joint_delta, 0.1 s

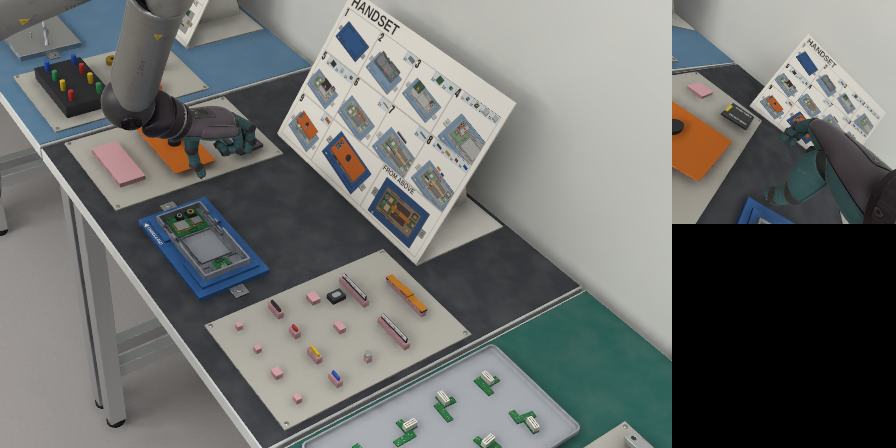R joints 11 75 26 110 14 -59 -31, 545 107 83, 27 0 -96, 96 2 27, 72, tips 15 4 125, 24 91 125, 6 91 126, -10 40 66, -21 39 59. Torso joints 865. Base. Camera -64 -952 979, 48 59 -64, 81 -58 7

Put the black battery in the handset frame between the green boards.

R436490505367650666402497t500502500i500500500m500499500r500500499l500500499
